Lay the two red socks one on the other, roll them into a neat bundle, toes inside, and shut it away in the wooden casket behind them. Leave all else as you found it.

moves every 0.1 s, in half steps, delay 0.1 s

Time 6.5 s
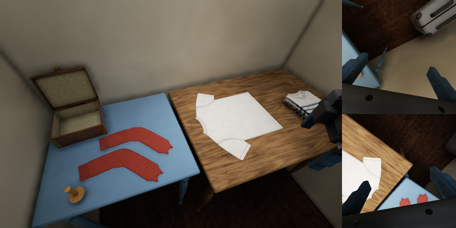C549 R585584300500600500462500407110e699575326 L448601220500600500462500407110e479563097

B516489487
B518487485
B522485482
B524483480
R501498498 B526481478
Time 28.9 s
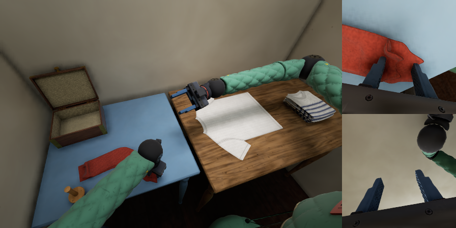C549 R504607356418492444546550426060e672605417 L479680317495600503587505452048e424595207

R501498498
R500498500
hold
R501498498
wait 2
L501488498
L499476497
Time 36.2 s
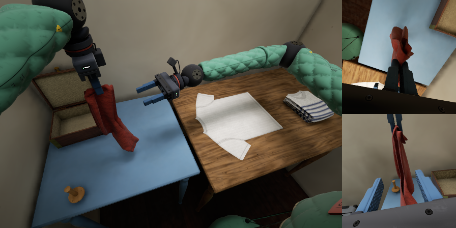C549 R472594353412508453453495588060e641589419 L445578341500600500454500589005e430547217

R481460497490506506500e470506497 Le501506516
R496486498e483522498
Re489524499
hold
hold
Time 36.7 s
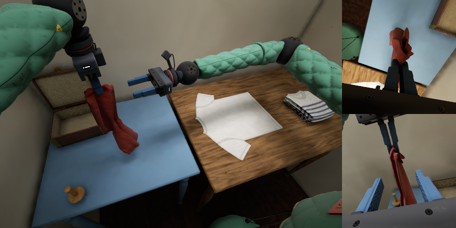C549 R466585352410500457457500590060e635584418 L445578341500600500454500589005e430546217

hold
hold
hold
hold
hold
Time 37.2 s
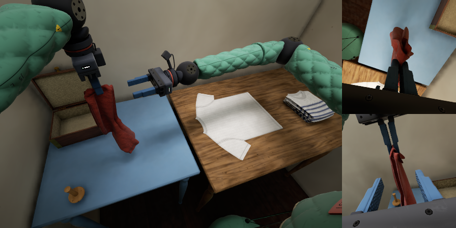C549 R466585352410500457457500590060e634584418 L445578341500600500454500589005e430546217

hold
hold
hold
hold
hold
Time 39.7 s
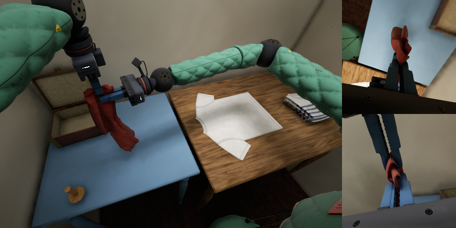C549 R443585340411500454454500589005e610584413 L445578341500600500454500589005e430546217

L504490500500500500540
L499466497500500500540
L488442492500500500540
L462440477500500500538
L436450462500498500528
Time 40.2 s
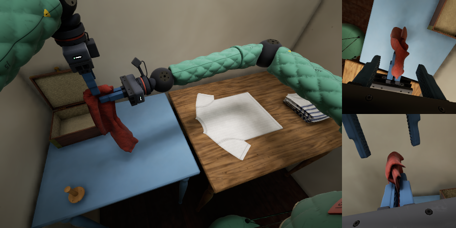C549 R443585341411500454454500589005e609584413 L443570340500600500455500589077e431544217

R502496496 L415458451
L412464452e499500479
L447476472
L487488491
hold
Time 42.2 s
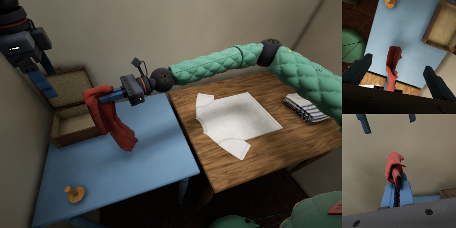C549 R443585340411500454454500589005e609584412 L424562330500600500454500589095e431543209

hold
hold
hold
hold
hold
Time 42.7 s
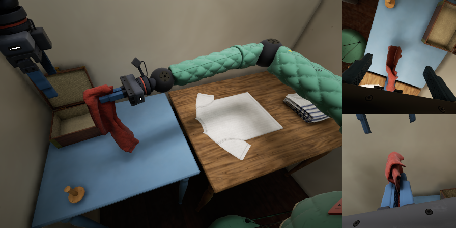C549 R443585340411500454454500589005e609584413 L424562330500600500454500589095e431543209

hold
R503496499502500501500
R503496499504500502500
R503496499505500503500
R505498498509500504500
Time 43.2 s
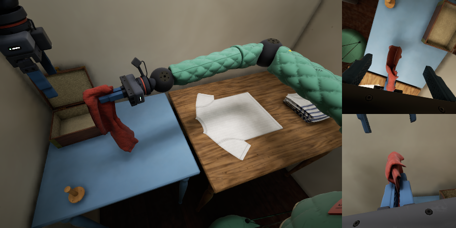C549 R443585340411500454454498589005e609583412 L424562330500600500454500589095e431543209

R505498498513500506500
R503498499516500508500
R501498498520500510500
R501500498523500512500
R503500499527500513500
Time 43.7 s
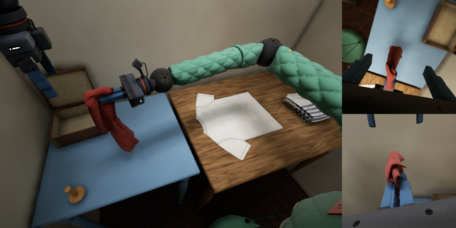C549 R443585340411500454455482587005e609583412 L424562330500600500454500589095e431543209

R503500499529500514500
R504500497532500516500
R502500496538500519500
R501500498539500519500
R501502498541500520500
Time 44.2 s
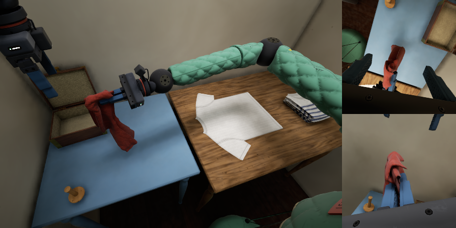C549 R442586340411501454459454579005e609582412 L424562330500600500454500589095e431543209

R504502497546500520500
R502502496549500522500
R503502495552498526500
R501502494554498527500
R502502492557498528500
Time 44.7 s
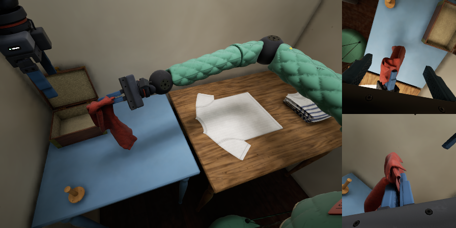C549 R442589339411503454474414545005e608580412 L424562330500600500454500589095e431543209

R503500490559498529500
R504504491563498531500
R505506489565498530500e487556498 Le498506517
R504506488567498531500e487548498 Le498506517
R503508490570498535500e487532496 Le498506517
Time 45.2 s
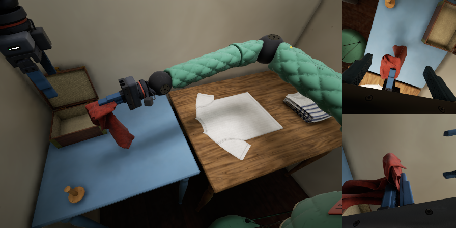C549 R441590339411505454501401488005e608579412 L424562330500600500454500589095e431543209

R503508490572498535500
R502510492574498536500
R501506494575496537500
R501504494579496539500
R502504492582496538500
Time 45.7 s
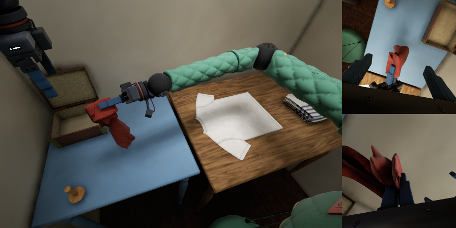C549 R440593340411506456531438429005e607587412 L424562331500600500454500589095e431543209

R501508494582494538500
R501506498583494539500
R501508498587494541500
R502508496585492540500
R499506497587492541500
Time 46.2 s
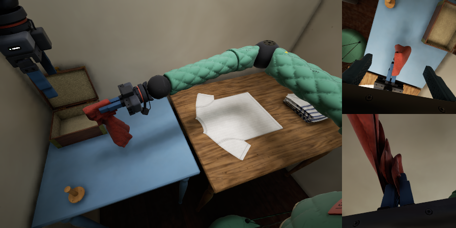C549 R439596339410508456544520413005e606585411 L424562330500600500454500589095e431543209

R499506497589492542500
R502508496591492542500
R501508498592492543500
R501506498589490542500
R501506498592490543500
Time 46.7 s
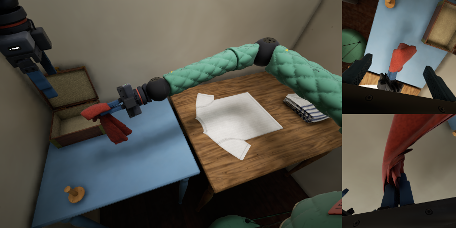C549 R439598339410510457529586459005e605582411 L424562330500600500454500589095e431543209

R501508498594490544500
R501508498594490544500
R501506498594488544500
R501506498594488544500
R501508498594488544500
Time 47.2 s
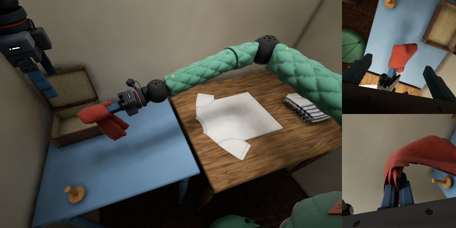C549 R438601338411511457490589544005e603579410 L424562330500600500454500589095e431543209

R501506498592488543500
R501506498592486543500
R501506498592486543500
R501506498592486543500
R502506496590486544500
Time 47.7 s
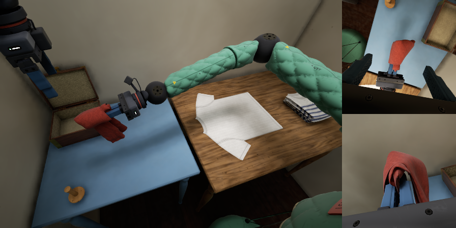C549 R437605338411513456456503590005e602577410 L424562330500600500454500589095e431543209

R502506496588486543500
R502506496589486542500
R502504496587486541500
R504506493585486540500
R505504489583484541500
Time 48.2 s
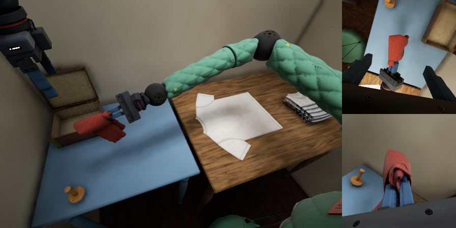C549 R437607338411515456460427556005e601574409 L424562330500600500454500589095e431543209

R504504487583482541500
R505508489583484541500e494552499
R507508490581486540500e488506496
R507506486579486539500e488508496
R506512487577486538500e490522497
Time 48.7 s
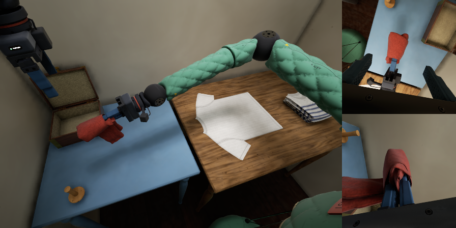C549 R436610337413517454495404474005e600574408 L424562331500600500454500589095e431543209

R504508491574486536500e485508495
R505504494572486535500e486484493
R505506494572486535500e482470491
R503508495571486533500e480472490
R502504496570486535500e480470490
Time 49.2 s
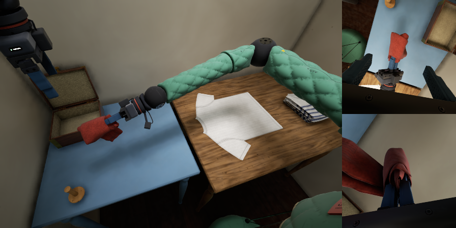C549 R436613337413519455529445422005e600581409 L424562330500600500454500589095e431544209

R504508496565486532500e478472489
R504508497559486529500e480472490
R503502495559486529500
R505506494560486527500
R504506496555486525500
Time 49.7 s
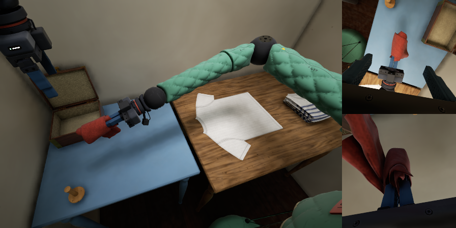C549 R436615337413520455547508412005e599579409 L424562330500600500454500589095e430542208

R504504497548488524500
R503504499545488522500
R503504499541490520500
R503502499539490519500
R503502499538490519500
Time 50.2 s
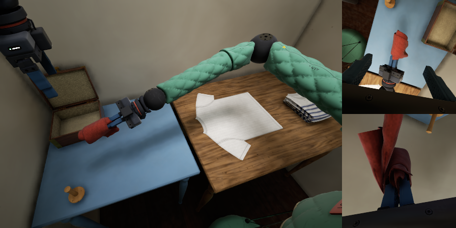C549 R436617336414522455550553431005e599576408 L424562330500600500454500589095e430543208

R503500499534492517500
R503500499530492515500
R503500499527492513500
R503500499523494512500
R504500500522496511500
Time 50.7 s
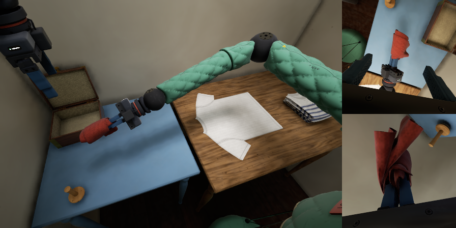C549 R436618336414523454546575452005e598575408 L424562330500600500454500589095e430543208

R504500500518496509500
R503498499513496506500
R503498499511496505500
R503498499507498504500
R503498499504500502500
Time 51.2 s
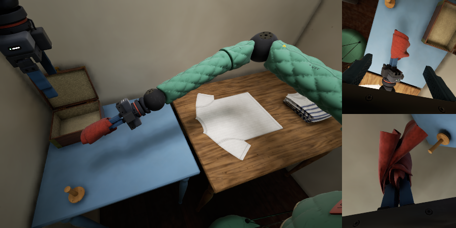C549 R436619336414524455541585467005e598574408 L424562330500600500454500589095e430543208

hold
hold
R504496500
hold
R505496503
R505498503
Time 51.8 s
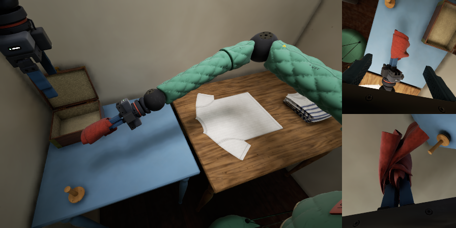C549 R436619336414524455541585468005e598575408 L424562330500600500454500589095e430543208

hold
hold
hold
hold
hold
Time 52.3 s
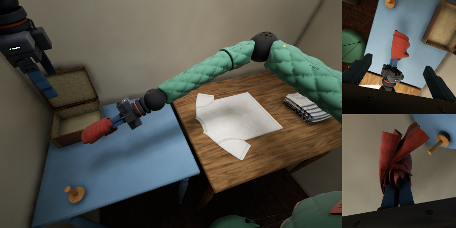C549 R437619337414524455541585468005e598575408 L424562330500600500454500589095e430543208

R504496500
hold
hold
R503496499
hold
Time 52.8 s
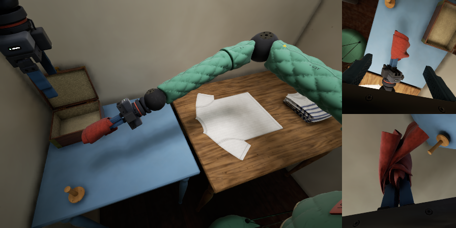C549 R437619337414524455541585468005e598575408 L424562330500600500454500589095e430543208

hold
hold
hold
hold
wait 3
L509546504503500495503
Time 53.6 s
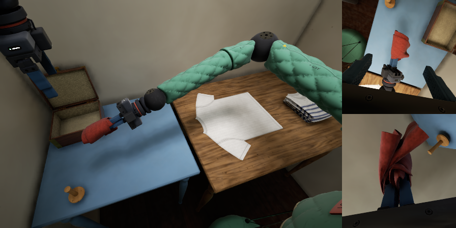C549 R437619337414524455541585468005e598574408 L424562330500600500454500589095e430543208

L513596509506500487505
L512618508508500484500
L512612508508500484503e485560495
L515612510507500486500e487556498
L517608511509500487500e488558501
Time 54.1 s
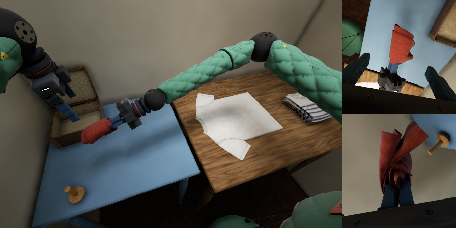C549 R436619337414524455541585468005e598574408 L427589333512599506454500589103e427555205

L518602509508500488500e490556502
L518596509505500489500
L516586508504500493500
L516578508502500496482
L516568508
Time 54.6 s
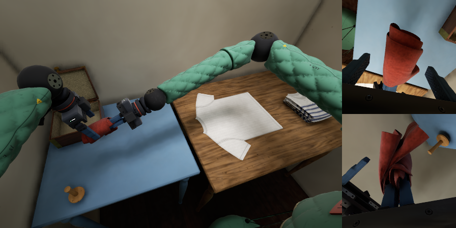C549 R437619337414524455541585468005e598574408 L430616335521597511454500589103e425568202

L519562507500500500460
L513536504500500500460
L506512501502500501460
L503500499502500501460
L503496499500500500490
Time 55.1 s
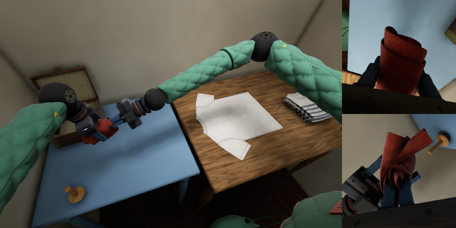C549 R437619337414524455541585468005e598574408 L433628336521597511454500589047e424573203

L504496500500500500490
L504498500500500500490
L504500500500500500490
R503496499501500503510 L504500500500500500490
R503496499501500503506 L504498500500500500490
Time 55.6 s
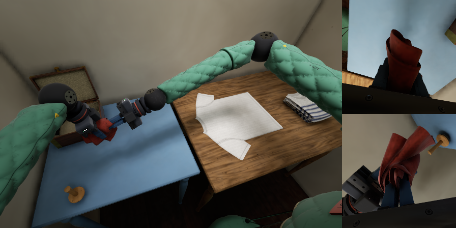C549 R437619337414524455541585468005e598574408 L433628336522597511454500589030e424573203

R504496500 L504498500500500500490
L504498500499500502490
R506494501 L504498500499500502490
R520490510 L504496500500500500490
R534486517 L504496500500500500490
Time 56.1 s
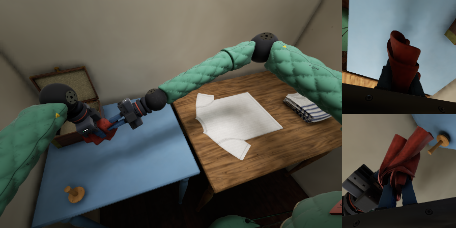C549 R438619337414524455540586468011e599576408 L433628337521597511454500589019e424573203

R541486520 L504496500500500500491
R543486521 L504496500500500500491
R541486520 L503498499500500500491
R539486519
R540488518
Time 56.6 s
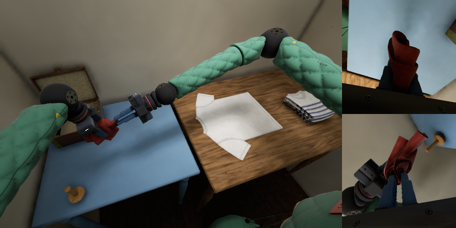C549 R448616343414523455540586468011e609573412 L433629337522597511454500589017e424573203

R537488516
R524490510
R510494503
hold
hold
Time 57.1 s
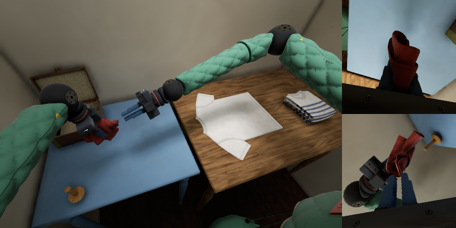C549 R454614346414524455540586468011e617570414 L433629337522597511454500589017e424574203

hold
hold
L504494500
L504494500
hold
L504496502
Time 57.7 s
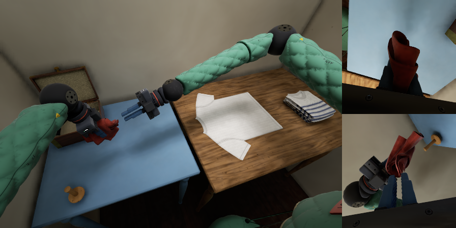C549 R454614346414524455540586468011e617570414 L433628337522597511454500589017e424573203

hold
hold
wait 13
R522492509500500500513 L463492522497502505500e500494545
R541486520500500500525 L421488543494504513500e502484577
R549484527 L405484556493506514500
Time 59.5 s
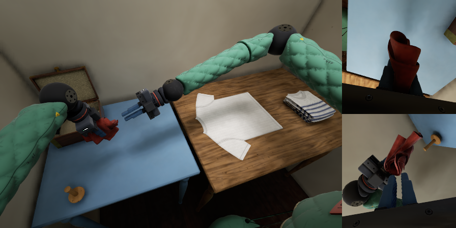C549 R455614346414524455540586468011e618570414 L430628339521597511454500589017e424573206

R548486524500498500521 L405488556495506515500
R546484520 L403490552496506513500
R547484519500500500512 L404494551496504513500
R546484520 L405502551496504512500
R543486521 L410506551496504512500
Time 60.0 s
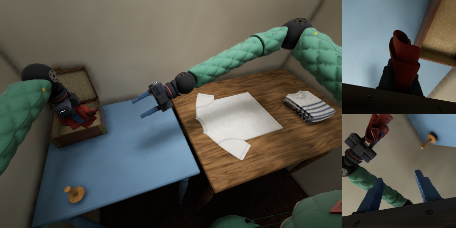C549 R466611353414524455540586468057e632565416 L406626352511599505459500591017e426570226

R527490513 L410510551497502510500e525510617
L406510554497502510500
R504498497 L408512551497504510500
L414512547496504509500
L447506530
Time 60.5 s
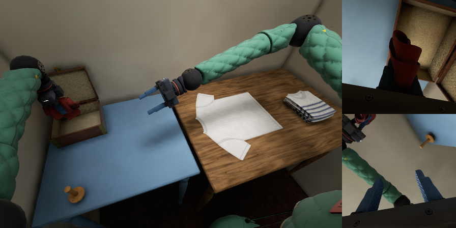C549 R473609356414524455540586468060e638563417 L380629367504600501461500592017e432571252

hold
hold
hold
hold
hold
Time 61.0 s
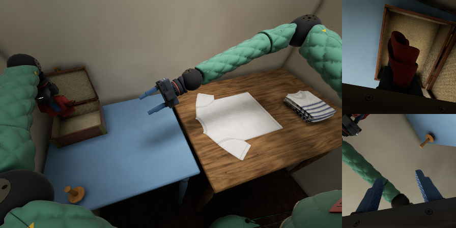C549 R473608356414524455540586468060e638562417 L371630372500600500463500593017e436572261

R501500503
R499500502
hold
hold
hold
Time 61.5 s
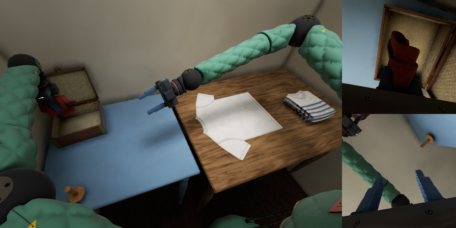C549 R473609356414524455540586468060e637563417 L370631372500600500463500593017e436572262

hold
hold
hold
hold
L503502499
L502534501
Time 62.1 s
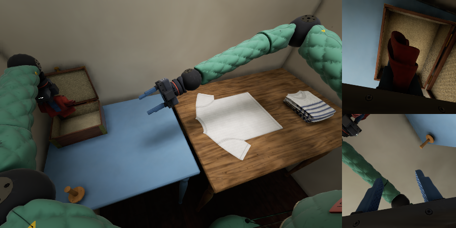C549 R473609356414524455540586468060e637563417 L370631372501600500462500593017e436572262

L503568504
R502498501 L502588505
L498588508501500503500
L499580511503500504500
L502570519505500503500
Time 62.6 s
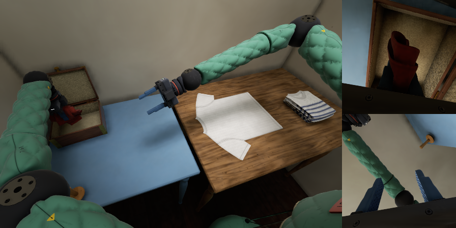C549 R473609357414524455540586468060e637563417 L369651374500600500462500593017e437582265

L499554529511500505500
L499544538514500507500
L498534546521500508500
L497532547524502510500
L495528538530500512500
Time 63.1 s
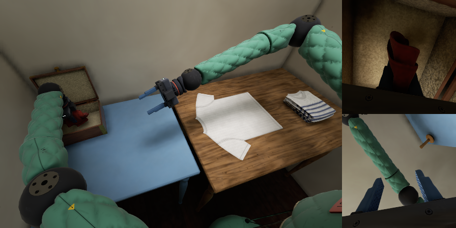C549 R473609356414524455540586468060e637563417 L368666384495599513463486592017e440591270

L495526529537500516500
L495524515546500520500
L498520508548500519524
L502508501532500511500
L504496500
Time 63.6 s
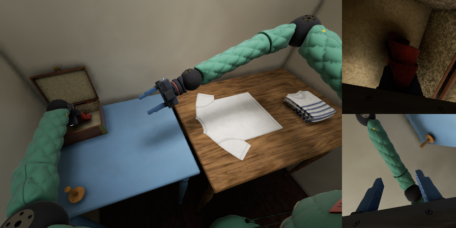C549 R473609356414524455540586468060e638563417 L367674390481587546467450581029e433598254

L506490501
L506488496502500501497
L507466486e500492504
L511440474500500500500
L514426471498500499500
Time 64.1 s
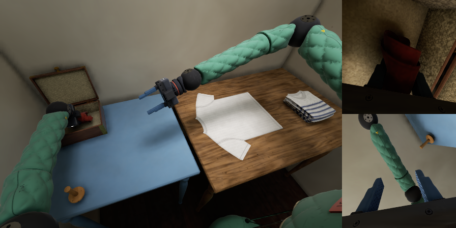C549 R473609357414524455540586468060e637563417 L367669389480585549468448579038e431597249

L516428472495500497505
L516430477487500494500
L517432479476500490511
L520432483464500487500
L519426485453500481506
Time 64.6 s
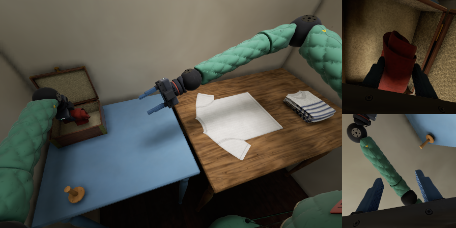C549 R473609356414524455540586468060e638563417 L371653383484590540466457584049e429585244

L521424484448500479500
L523426485448500479500
L517452488467500486500
hold
L502496492
